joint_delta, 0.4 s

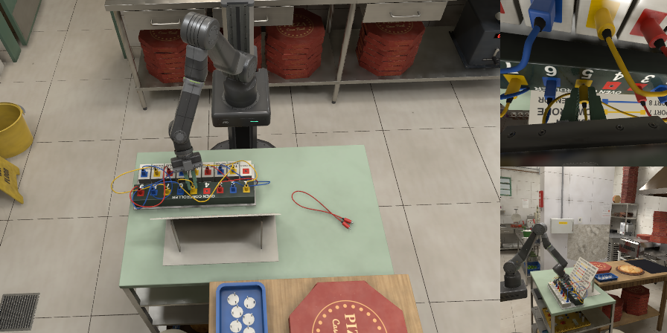R joints 28 42 95 59 27 -93, 538 -193 89, 56 15 -82, -26 96 0, 14. Torso joints 538. Base. Camera 1490 17 1536, -58 1 -81, 3 100 -1

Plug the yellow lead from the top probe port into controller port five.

R501518498520493476486 B500500500
